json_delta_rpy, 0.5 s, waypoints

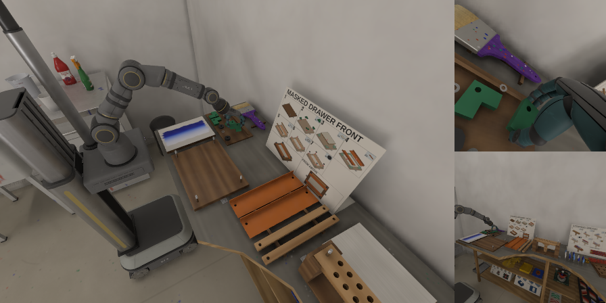R 615 -94 57, 1 0 -100, 95 -32 1, 48, tips 13 8 105, 18 68 105, 3 69 105. Base. Camera 232 -836 703, 29 65 -71, 89 -45 -5

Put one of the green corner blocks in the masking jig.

{"arm": {"position": {"x": -62.3, "y": -101.8, "z": 40.2}, "rotation": {"roll": -0.2, "pitch": 0.3, "yaw": -23.2}, "grip": 0.41, "thumb": {"thumb_x": 1.0, "thumb_y": 19.8, "thumb_z": -2.5}, "index": {"index_x": -1.0, "index_y": -13.6, "index_z": -1.9}, "middle": {"middle_x": 0.2, "middle_y": -7.5, "middle_z": -1.6}}, "base": {"forward": 0.2, "left": 0.4, "turn_left": 0.0}}
